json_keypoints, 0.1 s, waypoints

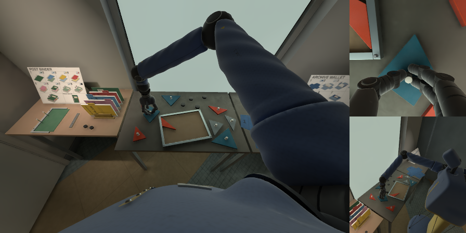R 749 121 34, 0 -1 -100, 0 100 -1, 5, tips 0 -14 176, 15 10 178, -15 16 178. Base. Camera 132 -10 767, 60 -6 -80, -11 -99 0
{"arm": {"points": [749.4, 121.9, 154.3, 749.0, 108.8, 34.4, 749.0, 133.4, 34.2], "thumb": [0.0, -14.0, 176.5], "index": [15.2, 9.8, 178.2], "middle": [-15.2, 16.3, 178.2]}, "base": [0.0, 0.0, 0.000]}

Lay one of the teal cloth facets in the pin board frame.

{"arm": {"points": [749.1, 121.8, 153.5, 748.9, 111.7, 33.5, 748.9, 131.9, 33.5], "thumb": [0.0, -10.6, 175.6], "index": [15.2, 9.3, 177.2], "middle": [-15.2, 12.3, 177.2]}, "base": [-0.2, -0.2, -0.001]}
